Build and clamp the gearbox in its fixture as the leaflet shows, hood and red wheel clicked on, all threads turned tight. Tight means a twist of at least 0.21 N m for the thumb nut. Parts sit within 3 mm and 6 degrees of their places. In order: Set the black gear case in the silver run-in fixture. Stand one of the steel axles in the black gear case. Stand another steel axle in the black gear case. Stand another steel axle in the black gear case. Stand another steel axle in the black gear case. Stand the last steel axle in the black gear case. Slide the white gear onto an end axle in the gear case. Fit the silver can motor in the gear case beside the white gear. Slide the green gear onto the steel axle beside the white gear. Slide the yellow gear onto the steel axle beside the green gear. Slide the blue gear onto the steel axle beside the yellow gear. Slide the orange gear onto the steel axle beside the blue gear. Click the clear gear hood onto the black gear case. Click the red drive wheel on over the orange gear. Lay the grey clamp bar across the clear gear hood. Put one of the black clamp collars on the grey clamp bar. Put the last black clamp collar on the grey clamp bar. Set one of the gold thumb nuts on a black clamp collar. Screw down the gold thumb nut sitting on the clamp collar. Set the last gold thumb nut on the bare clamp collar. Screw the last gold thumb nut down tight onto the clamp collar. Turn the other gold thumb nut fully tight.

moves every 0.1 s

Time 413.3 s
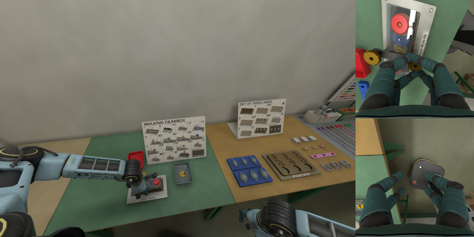C541 R573663266500600499512499401041t519471631i519528631m481528631r481471631e625571225 L454673305501600500532500405000t520497626i519491632m481502627r481509633e393575287

hold
hold
hold
hold
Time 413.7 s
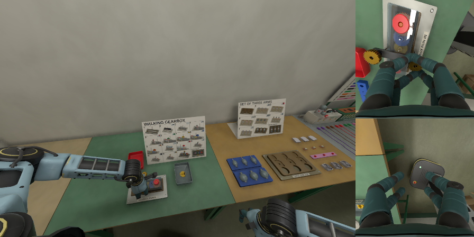C541 R573663266500600499512499401041t519471631i519528631m481528631r481471631e625571225 L454673305501600500535500406000t520498626i519491632m481502627r481509633e393576287

Lt499482487
Lt499487491i500537471m500524480r500461469
L500499499t499505500i500515489m500503496r500484488
Lt499523505i500490498m500479504r500509498
Lt499526506i500484500m500472505r500516499
Lt499530506i500480501m500471506
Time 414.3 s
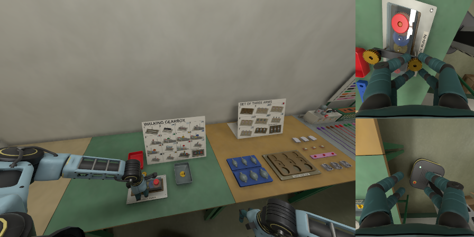C541 R573663266500600499512499401041t519471631i519528631m481528631r481471631e625571225 L454673305501600500535500406020t520518630i519482631m481486630r481519631e393576287

Lt498518502m500475503
Lt499505500i500495500m500491501
Lt499498500m500499500
Li500502500
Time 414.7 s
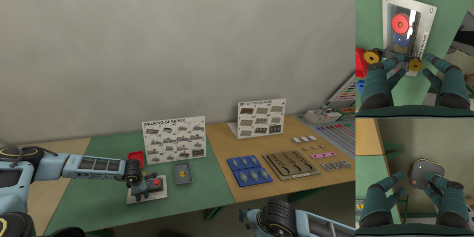C541 R573663266500600499512499401041t519471631i519528631m481528631r481471631e625571225 L454673305501600500534500406037t519527631i519473631m481473631r481526631e393576287

hold
Lt500499500i500501500
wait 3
L500494499
L500487499
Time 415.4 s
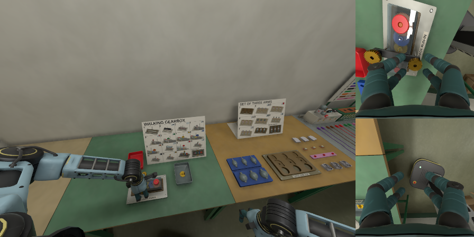C541 R573663266500600499512499401041t519471631i519528631m481528631r481471631e625571225 L454672305501600500534500406035t519526631i519474631m481474631r481526631e392575287

L499478500500496500500
L499470503500491500500t500498500i500502500m500502500r500497500
L497470507500480500500t500495499i500507499m500507499r500492498
L497474512500469500500t500499500i500501500m500501500r500498500
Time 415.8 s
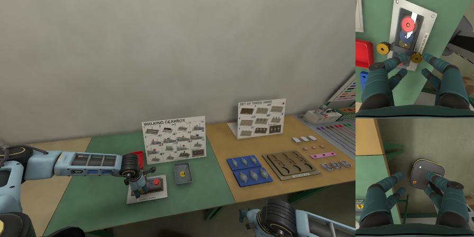C541 R573663266500600499512499401041t519471631i519528631m481528631r481471631e625571225 L454663307501600500546500411029t519523631i519478631m481477631r481522631e390572285

L496481517500459500500t500493498i500510497m500510497r500489497
L496486519500455500500t500500501i500500501m500500501r500500501
L496490521500453500500t500495499i500509498m500509498r500491498
L496493521500453501500t500501501i500498501m500498501r500504501
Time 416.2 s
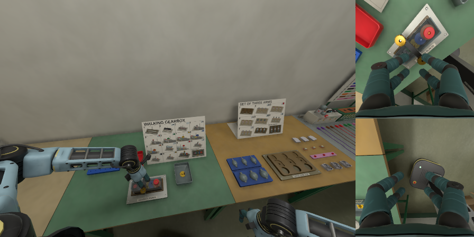C541 R573663266500600499512499401041t519471631i519528631m481528631r481471631e625571225 L452659313500600500583500445020t519520630i519483630m481482630r481516630e389571284

L497495522500453501500
L498497523500453500500r500505501e506500508
L498502524500454500500
L498507523500456500500
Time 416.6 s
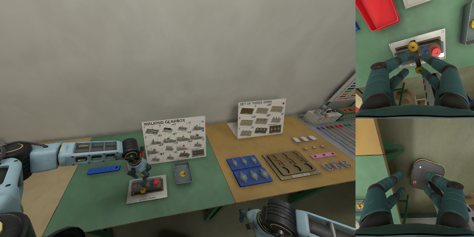C541 R573663266500600499512499401041t519471631i519528631m481528631r481471631e625571225 L452658321500600500600500494024t519521631i519480631m481479631r481521631e391571287

L498514519500464500500
L499521513500474500500
L499525508501485500500
L500527503
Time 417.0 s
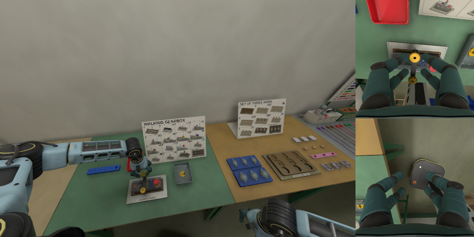C541 R573663266500600499512499401041t519471631i519528631m481528631r481471631e625571225 L451664325500600499598500522025t519521631i519480631m481479631r481521631e394574289

L500525501501497500500
L500523499
L500516499
Lt500498500i500501500m500502500r500498500
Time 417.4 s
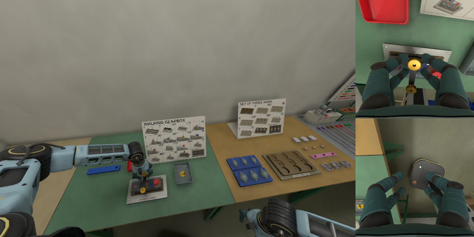C541 R572663266500600499512499401041t519471631i519528631m481528631r481471631e625571225 L451672326500600500597500524025t519521631i519480631m481479631r481521631e396578290

Lt500495500i500504500m500504500r500495500
hold
Lt500495500i500504500m500504500r500495500
Lt500495500i500504500m500504500r500495500
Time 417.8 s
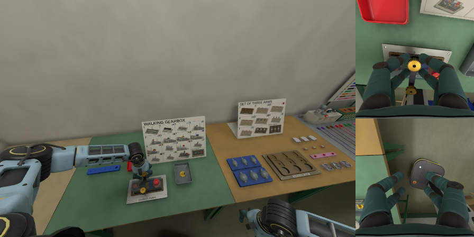C541 R573663266500600499512499401041t519471631i519528631m481528631r481471631e625571225 L451672326500600500597500524015t519515631i519484631m481484631r481515631e396578290

Lt500495500i500504500m500504500r500495500
Lt500495500i500504500m500504500r500495500
Lt500495500i500504500m500504500r500495500
Lt500495500i500504500m500504500r500495500
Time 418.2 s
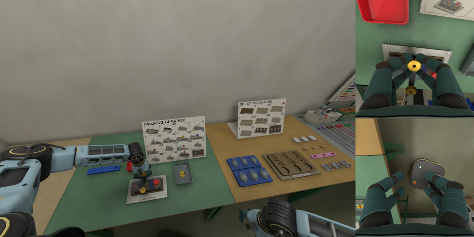C541 R572663266500600499512499401041t519471631i519528631m481528631r481471631e625571225 L451672326500600500597500524005t519510631i519488631m481488631r481510631e396578290

L499500499t500501500i500504500m500504500r500495500
Li500505500m500499500r500495500
Li500505500
Li500506500
L500500499t500497499i500504498m500504499r500495498
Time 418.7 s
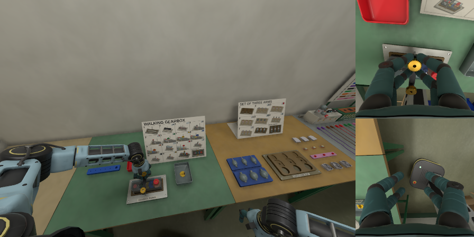C541 R572663266500600499512499401041t519471631i519528631m481528631r481471631e625571225 L451672326500600500597500525004t519511631i519490632m481488631r481508632e396578290

Lt500485493i500522488m500522490r500477487
Lt500475485i500536473m500536476r500463472
Lt500472481i500541465m500539468r500458463
hold
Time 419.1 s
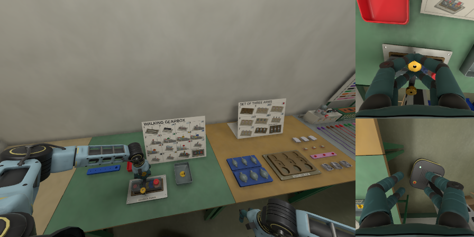C541 R573663266500600499512499401041t519471631i519528631m481528631r481471631e625571225 L451673325500600500597500525000t520504628i519494630m481495629r481505631e396578290

Lt499477484m500536470r500460464
Lm500534471r500462466
hold
Lr500462465
Lm500533472
L502498500500502500500
L502498500500506500500
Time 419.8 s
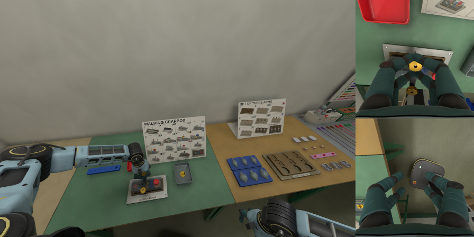C541 R573663266500600499512499401041t519471631i519528631m481528631r481471631e625571225 L451673325500600500597500524000t520503627i519494630m481497628r481503631e397578290

L502499500500511500500
L502499500501515500500r500461464
L502498500501517500500m500532473
L502498500500518500500
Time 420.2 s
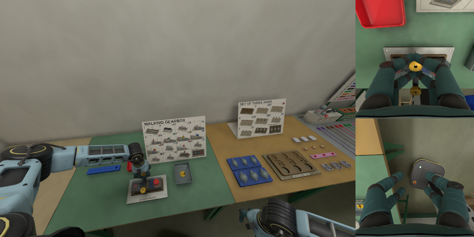C541 R573663266500600499512499401041t519471631i519528631m481528631r481471631e625571225 L451673326499600500599501511000t520502627i519494630m481498627r481504631e397578290

L502498500500518500500
L502499500500518499500
L502499500500517499500m500531474r500460463
L502498499500514499500
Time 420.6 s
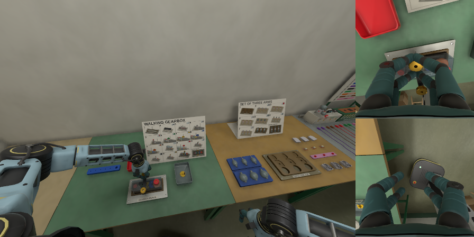C541 R573663266500600499512499401041t519471631i519528631m481528631r481471631e625571225 L451673326500600500600500492000t520502627i519494630m481499627r481505632e397577290

L503498499501510500500
L503498499501508500500
L503499499501507500500r500458462
L503499499500507500500
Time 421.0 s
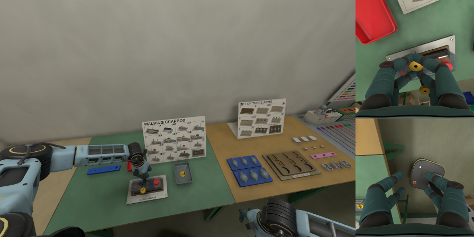C541 R573663266500600499512499401041t519471631i519528631m481528631r481471631e625571225 L451673326500600500598500482000t520502627i519493630m481499626r481506632e397577290

L503499499500508500500t499507505i500499501m500492505r500498500
L503499499500511500500t499504505m500496505
L503499499500513500500t499503504r500497499
L502500500500512500500t499503501i500508496m500500501r500492496
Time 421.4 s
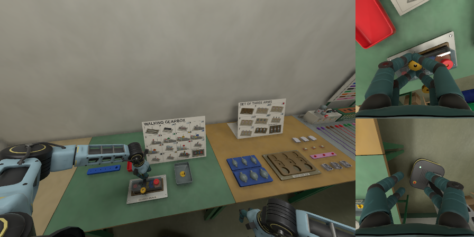C541 R573663266500600499512499401041t519471631i519528631m481528631r481471631e625571225 L451672326500600500596500472000t520500629i519489633m481497630r481506632e397577291

L502501500500510500500t498493495i500527485m500517489r500474484
L501501500500508500500t498482487i500542469m500531474r500460468
L502500499500507500500t498478484i500546462m500536468r500455460
L502500499500507499500
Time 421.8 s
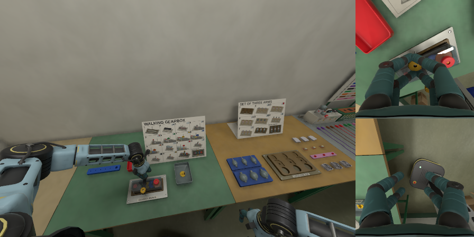C541 R573663266500600499512499401041t519471631i519528631m481528631r481471631e625571225 L451672326499600500593501463000t520499627i519491632m481499628r481506632e397577291

L502500499500508499500r500458461
L501500499500510499500t499479485
L501499499500514500500m500534470r500457460
L501499499500516500500e502497503
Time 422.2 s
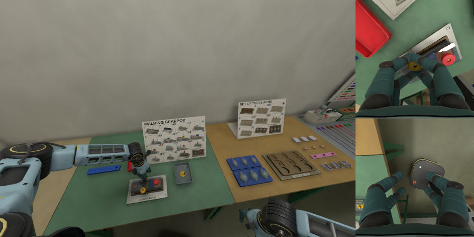C541 R573663266500600499512499401041t519471631i519528631m481528631r481471631e625571225 L451672326500600500590500456000t520498626i519491632m481500628r481507633e397577291

L501500499500517500500
L501500499500518500500
L501500499501518500500
L501500499501518500500
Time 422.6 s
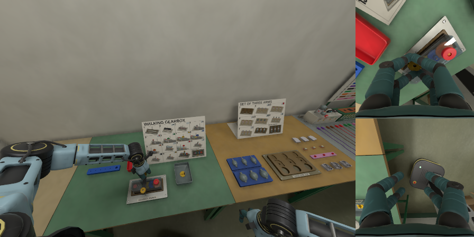C541 R573663266500600499512499401041t519471631i519528631m481528631r481471631e625571225 L451673326500600500578500438000t520498626i519491632m481500627r481507633e397576291

L501500499500517500500r500453458
L501500499500514500500
L501500499500510500500
L501500499500508500500
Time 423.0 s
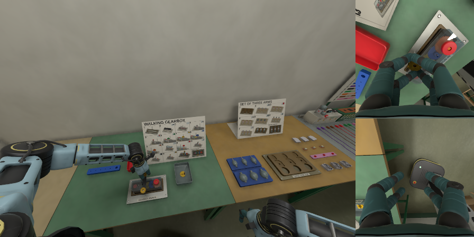C541 R573663266500600499512499401041t519471631i519528631m481528631r481471631e625571225 L451673326500600500568500427000t520498626i519491632m481501627r481507633e397576291

L501500499500507500500
L501500499500507500500
L501500499500507500500
L501500499500506500500
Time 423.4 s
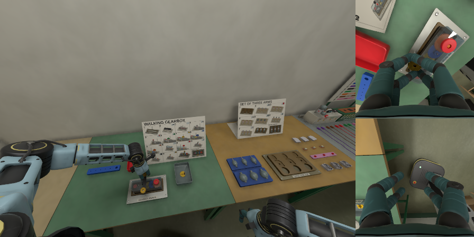C541 R573663266500600499512499401041t519471631i519528631m481528631r481471631e625571225 L451673326500600500563500422000t520498626i519491632m481501627r481508633e397576292

L501500499500506500500
L501500499500506500500
L501500499500507500500
L501500499500507500500
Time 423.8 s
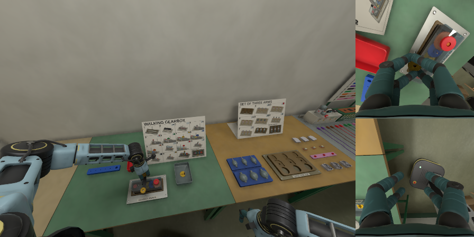C541 R573663266500600499512499401041t519471631i519528631m481528631r481471631e625571225 L451673326500600500558500419000t520498626i519491632m481501627r481508633e397576292

L501500499500507500500
L501500499500506500500
L501500499500506500500
L501500499500506500500
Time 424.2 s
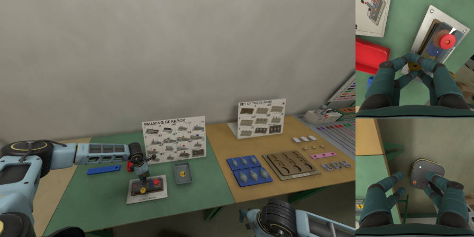C541 R573663266500600499512499401041t519471631i519528631m481528631r481471631e625571225 L451673326500600500552500415000t520498626i519491632m481501627r481508633e397575292

L501500499500507500500
L501500499500507500500
L501500499500507500500
L501500499500506500500
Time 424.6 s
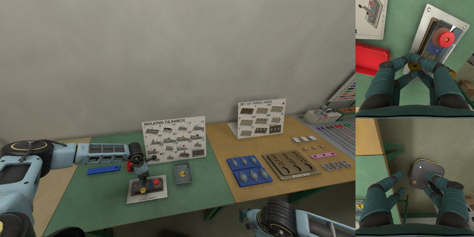C541 R573663266500600499512499401041t519471631i519528631m481528631r481471631e625571225 L451673326500600500547500412000t520498626i519491632m481501627r481508633e397575292

L501500499500506500500
L501500499500506500500
L501500499500507500500
L501500499500507500500
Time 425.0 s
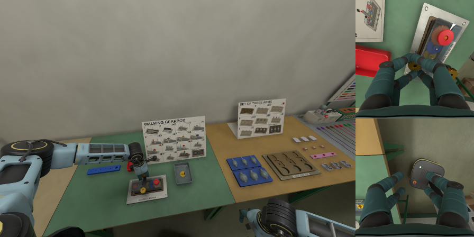C541 R573663266500600499512499401041t519471631i519528631m481528631r481471631e625571225 L451673326500600500541500409000t520498626i519491632m481501627r481508633e397575292

L501500499500508500500
L501500499500511500500
L501500499500514500500
L501500499500517500500
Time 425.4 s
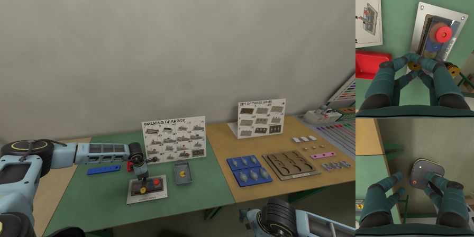C541 R573663266500600499512499401041t519471631i519528631m481528631r481471631e625571225 L451673326500600500531500405000t520498626i519491632m481501627r481508633e397575292

L501500499500518500500
L501500499500518500500m500532471
L501500499500517500500
L501500498500513500500
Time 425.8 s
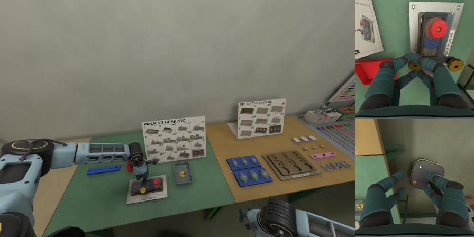C541 R573663266500600499512499401041t519471631i519528631m481528631r481471631e625571225 L451673326500600500515500401000t520498626i519491632m481501627r481508633e397575292

L501500498500510500500
L501500498500508500500
L501500498500507500500e502497503
L501500498500507500500
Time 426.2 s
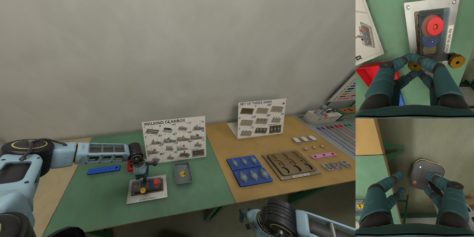C541 R573663266500600499512499401041t519471631i519528631m481528631r481471631e625571225 L451673326500600500503500400000t520498626i519491632m481501627r481508633e398574292

L501500498500507500500
L501500498500507500500
L501500498500507500500
L501500498500506500500
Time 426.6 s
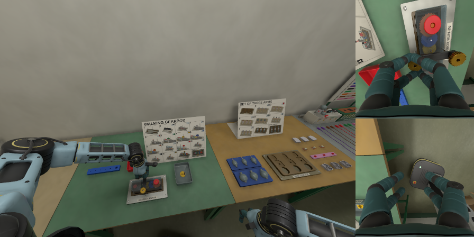C541 R573663266500600499512499401041t519471631i519528631m481528631r481471631e625571225 L451673326500600500497500400000t520498626i519491632m481501627r481508633e398574293

L501500498500506500500
L501500498500506500500
L501500498500507500500
L501500498499507500500
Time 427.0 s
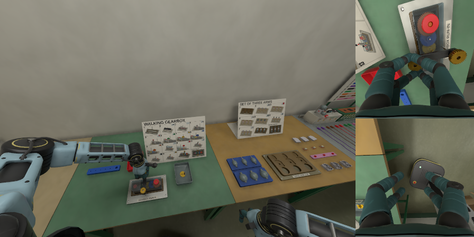C541 R573663266500600499512499401041t519471631i519528631m481528631r481471631e625571225 L451673326500600501491501400000t520498626i519491632m481501627r481508633e398574293

L501500498499507500500
L501500498500507500500
L501500498500507500500
L501500498500507500500
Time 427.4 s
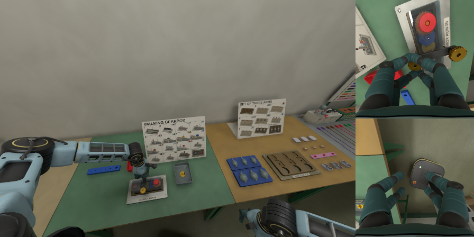C541 R573663266500600499512499401041t519471631i519528631m481528631r481471631e625571225 L451673326500600500484500401000t520498626i519491632m481501627r481508633e398574293

L501500498500508500500
L501500498500511500500
L501500498500513500500
L501500498500512500500
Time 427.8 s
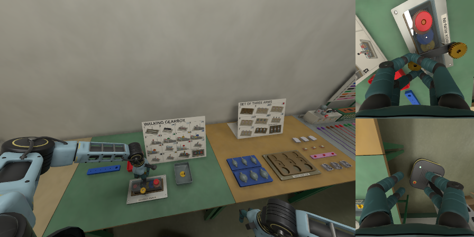C541 R573663266500600499512499401041t519471631i519528631m481528631r481471631e625571225 L451673326500600500474500403000t520498626i519491632m481501627r481508633e398573293

L501500498500510500500
L501500498500508500500
L501500498500507500500
L501500498500507500500
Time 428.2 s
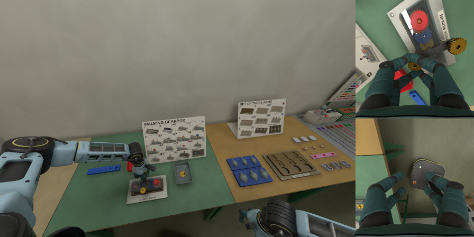C541 R573663266500600499512499401041t519471631i519528631m481528631r481471631e625571225 L451673326500600500466500406000t520498626i519491632m481501627r481508633e398573293

L501500498500507500500t498481486
L501500498500507500500
L501500498500507501500
L501500498500507501500
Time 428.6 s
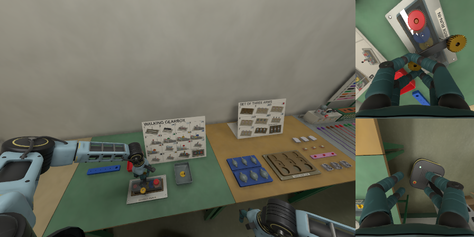C541 R573663266500600499512499401041t519471631i519528631m481528631r481471631e625571225 L451673326500600500460500408000t520498626i519491632m481501627r481508633e398573293

L500499499500500500500
hold
hold
hold
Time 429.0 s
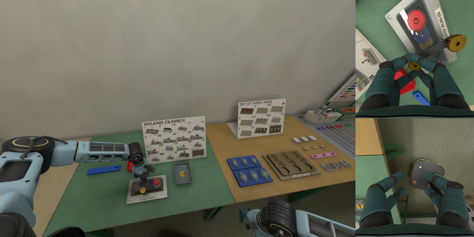C541 R573663266500600499512499401041t519471631i519528631m481528631r481471631e625571225 L451673326500600500460500408000t520498626i519491632m481501627r481508633e398573293

hold
Lm500532472r500454459
Lt499488492i500537472m500524481r500460469
Lt499507501i500514491m500501497r500486489
Lt499524504i500489498m500478503r500512497
Lt499528505i500483500m500473504r500517498
Lt499531506i500482501m500472506
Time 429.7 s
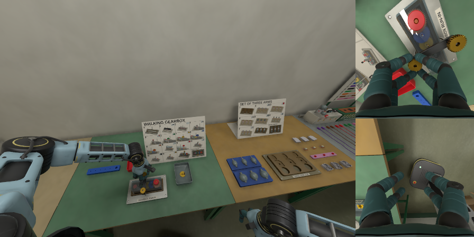C541 R572663266500600499512499401041t519471631i519528631m481528631r481471631e625571225 L451673326500600500460500408013t520515629i519485630m481490628r481516631e398573293

Lt498516502m500480503
Lt499503500i500495500m500493501
Lt499497500i500499500m500499500
Lt500496500
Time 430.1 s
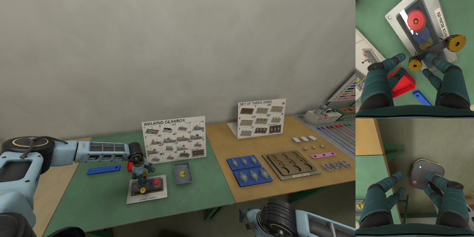C541 R572663266500600499512499401041t519471631i519528631m481528631r481471631e625571225 L451672326500600500459500409037t519528631i519474631m481473631r481525631e398573293

hold
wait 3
L500499499
L500495499
L500488499
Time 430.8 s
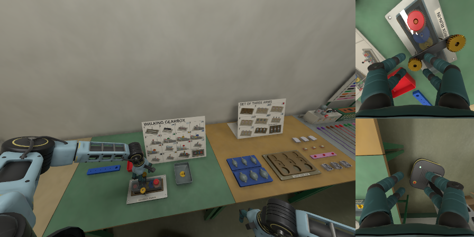C541 R572663266500600499512499401041t519471631i519528631m481528631r481471631e625571225 L451672326500600500459500409035t519526631i519474631m481474631r481526631e398573293

L498479498500498500500
L496471497500496500500t500504500i500496500m500497500r500504500
L485469490500487500500t500507500i500493500m500493500r500507500
L472470483500476500500i500493500
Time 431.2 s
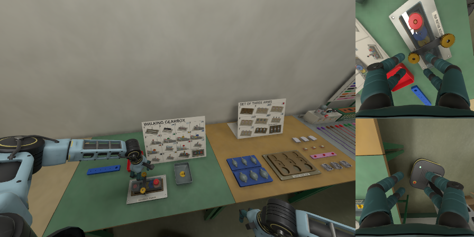C541 R572663266500600499512499401041t519471631i519528631m481528631r481471631e625571225 L450664325500600500464500407041t519529631i519472631m481472631r481529631e394569290

L460476476500466500500t500504500
L454483471500461500500
L452488469500458500500
L453490469499457500500r500501500
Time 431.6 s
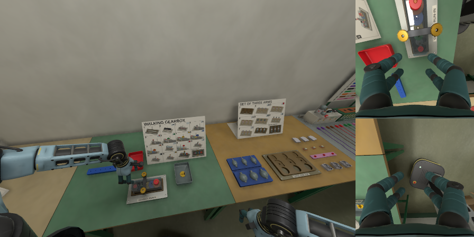C541 R573663266500600499512499401041t519471631i519528631m481528631r481471631e625571225 L438658318501600501497501400049t519533631i519467631m481467631r481532631e383564277

L456490471499459501500
L460491474499462501500
L468493479499470501500
L477495484499478500500
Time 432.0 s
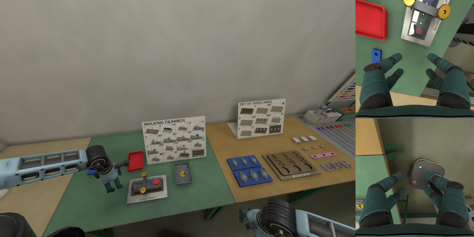C541 R573663266500600499512499401041t519471631i519528631m481528631r481471631e625571225 L423655309500600501545500411049t519533631i519467631m481467631r481533631e377560263

L487497490500487500500
hold
hold
hold
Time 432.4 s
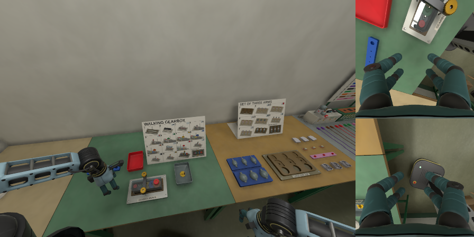C541 R573663266500600499512499401041t519471631i519528631m481528631r481471631e625571225 L420654307500600501555500417049t519533631i519467631m481467631r481533631e376558259

hold
hold
hold
hold
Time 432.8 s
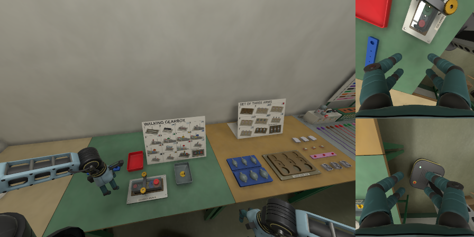C541 R573663266500600499512499401041t519471631i519528631m481528631r481471631e625571225 L420654307500600500555500417049t519533631i519467631m481467631r481533631e376558259

hold
hold
hold
